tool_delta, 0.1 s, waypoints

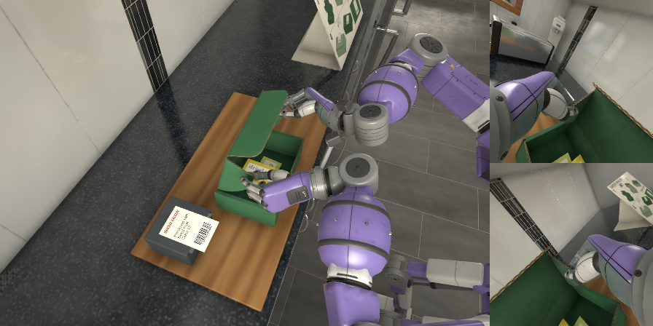R 68 550 554, -90 43 4, 2 -5 100, 0, tips 17 41 124, 16 54 125, 7 45 62, -10 43 56. L -12 551 358, -68 43 59, 68 6 73, 0, tips 17 -41 124, 17 -54 126, 6 -46 63, -10 -43 55. Base. Camera 732, -3 81 59, 100 4 0

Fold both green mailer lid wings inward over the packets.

R467489499501505498501t503530485i507469482m500500500r500499500 L470511494499505502500t503469484i507533481m500501501r500500500 B500500500
